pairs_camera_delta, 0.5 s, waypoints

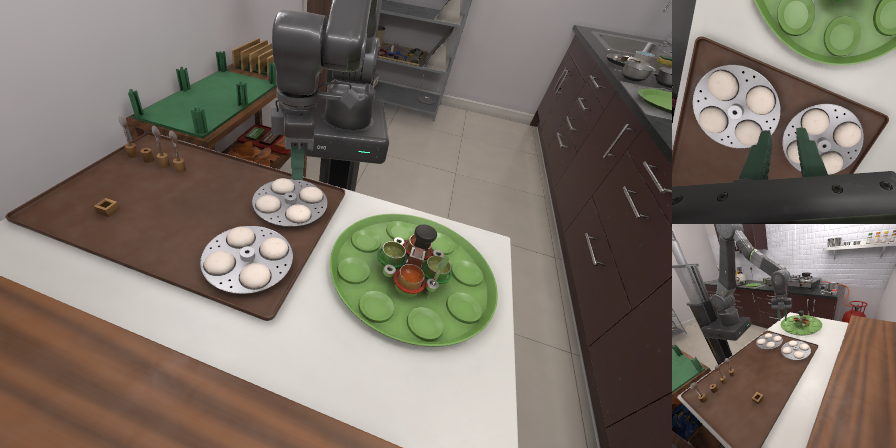R -75 -107 666, -9 74 67, 14 68 -72, 26. Base. Camera 552, 10 -73 -67

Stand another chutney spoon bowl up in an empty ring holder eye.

position x=-173 y=-71 z=+67 rotation rx=-0.8 ry=+7.5 rz=+7.5 | base forward=+0 left=+0 turn_left=+0.0
